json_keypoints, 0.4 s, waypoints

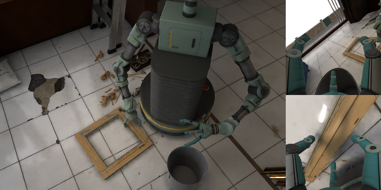R 213 -291 39, 0 0 -100, -79 61 1, 106, tips 0 -61 147, 53 30 147, -53 30 147. L 434 104 449, 34 -94 -7, -94 -34 -5, 142, tips 0 82 147, 71 -41 147, -71 -41 147. Camera 1131 64 1713, -57 -16 -81, -26 97 -1
{"right": {"points": [213.3, -291.2, 158.9, 262.9, -329.0, 38.5, 162.8, -252.7, 39.2], "thumb": [0.0, -61.3, 146.7], "index": [52.7, 30.3, 146.9], "middle": [-52.7, 30.3, 146.9]}, "left": {"points": [392.5, 216.7, 457.5, 357.8, 76.7, 445.1, 509.9, 132.1, 452.8], "thumb": [0.0, 82.0, 146.6], "index": [71.1, -41.1, 146.5], "middle": [-71.1, -41.0, 146.5]}}

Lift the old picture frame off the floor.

{"right": {"points": [212.9, -291.0, 137.2, 263.4, -329.3, 17.3, 162.7, -252.8, 17.1], "thumb": [0.0, -61.7, 146.4], "index": [53.0, 30.4, 146.9], "middle": [-53.0, 30.4, 146.9]}, "left": {"points": [392.6, 216.6, 457.5, 357.9, 76.6, 445.0, 510.0, 132.0, 452.9]}}
